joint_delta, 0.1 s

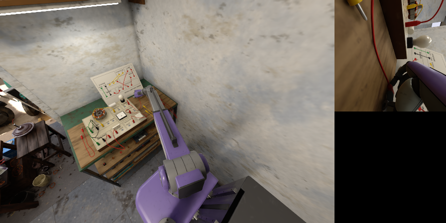R joints 25 77 289 58 -51 -135, 891 -250 866, 65 -22 -73, 38 92 5, 0, tips 16 35 104, 18 63 105, 6 36 86, -9 32 79, -18 32 70. Torso joints 697. Base. Head -42 50. Camera 13 119 1673, 48 -43 -76, -67 -74 0

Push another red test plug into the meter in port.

R500499501500501498501t501502500i501495499m500499500r500500500l500500500 B500500500
